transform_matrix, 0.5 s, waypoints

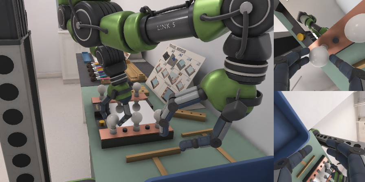R 260 -594 283, -58 29 -76, -68 34 65, 31, tips 0 -24 145, 12 23 146, -12 23 146. L 221 -179 102, -17 18 -97, 66 -71 -25, 42, tips 0 30 145, 12 -29 147, -12 -29 146. Base. Camera 90 -908 505, 27 89 -37, 96 -28 3
right matrix: -0.443 -0.685 -0.579 0.260 -0.897 0.338 0.286 -0.594 0.000 0.645 -0.764 0.283; gripper: 0.031; thumb: 0.000 -0.024 0.145; index: 0.012 0.023 0.146; middle: -0.012 0.023 0.146
left matrix: 0.735 0.656 -0.171 0.221 0.678 -0.712 0.184 -0.179 -0.001 -0.251 -0.968 0.102; gripper: 0.042; thumb: 0.000 0.030 0.145; index: 0.012 -0.029 0.147; middle: -0.012 -0.029 0.146
base: 0.000 0.000 0.000

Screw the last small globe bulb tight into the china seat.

right matrix: -0.443 -0.685 -0.579 0.260 -0.897 0.338 0.286 -0.594 0.000 0.646 -0.764 0.283; gripper: 0.030; index: 0.012 0.024 0.146
left matrix: -0.257 0.935 -0.244 0.221 0.966 0.249 -0.060 -0.177 0.004 -0.252 -0.968 0.102; gripper: 0.045; thumb: 0.000 0.032 0.145; index: 0.012 -0.031 0.146; middle: -0.012 -0.031 0.146
